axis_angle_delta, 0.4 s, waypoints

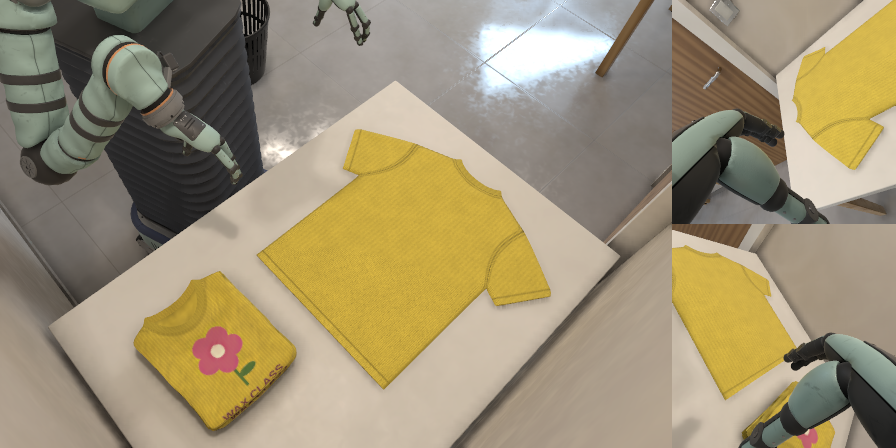R 350 -277 256, 0 0 -100, 100 0 0, 81, tips 13 -10 103, 18 89 104, 3 90 105. L 387 111 255, 0 0 -100, -100 0 0, 81, tips 13 10 103, 18 -89 104, 3 -90 105. Base. Camera 755 -655 996, -20 44 -87, 88 47 4

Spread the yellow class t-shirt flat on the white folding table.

right position: 0.3 0.2 -0.1; rotation: -0.50 0.86 -0.06 0.1
left position: 0.3 0.2 -0.1; rotation: -0.58 0.81 -0.03 0.2
base: 4.0 1.7 -9.8
